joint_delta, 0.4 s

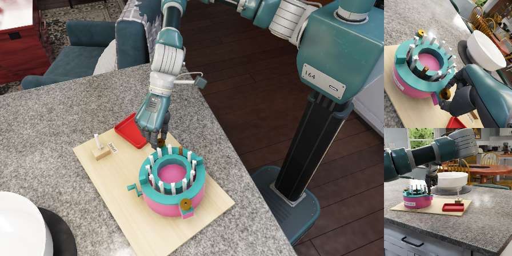R joints 116 59 -123 112 -101 39 -147, 551 -162 108, 2 4 -100, 89 45 4, 13, tips 16 28 125, 15 66 126, 6 44 66, -10 41 59, -22 41 53. Torso joints 723. Base. Camera 785 282 721, -41 -52 -75, -78 62 -1

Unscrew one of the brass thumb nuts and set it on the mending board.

R502467505541347621839506t500496500i500504500m500500502r500500502l500499501 B500500500
